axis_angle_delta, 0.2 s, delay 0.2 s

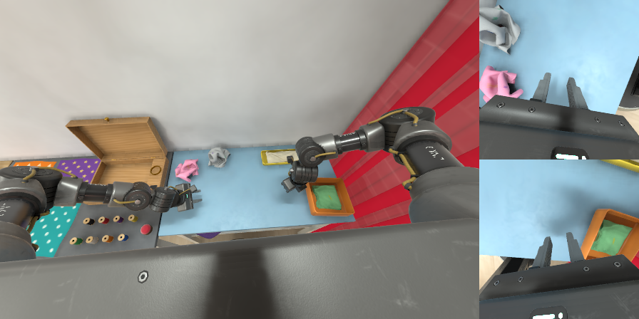R 397 -269 149, 15 -9 -98, 38 -91 15, 29. L 409 169 96, 34 -43 -84, -94 -12 -32, 33. Base. Head -5 57. Camera 120 -5 838, 54 -5 -84, -9 -100 0

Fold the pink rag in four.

right position: 0.4 4.5 0.2; rotation: 0.40 -0.12 0.91 15.2
left position: 2.1 0.1 0.6; rotation: 0.20 0.53 0.82 8.4
base: 0.0 0.0 0.0
head: 0.1 0.0
